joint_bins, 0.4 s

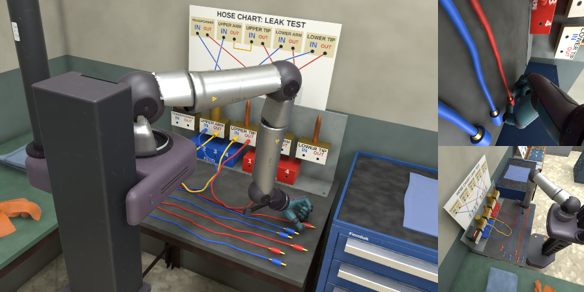R joints 40 89 5 91 5 -55 -71, 464 -337 4, 2 -74 -67, 99 8 -7, 14, tips 17 26 106, 17 68 108, 6 43 74, -10 40 66, -22 39 60. Torso joints 907. Base. Camera -553 -469 802, 80 36 -47, 44 -90 5

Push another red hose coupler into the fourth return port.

134 133 129 127 112 116 140 19 129 132 128 129 124 128 128 128 128 128 128 128 128 128 128 128 128 128 128
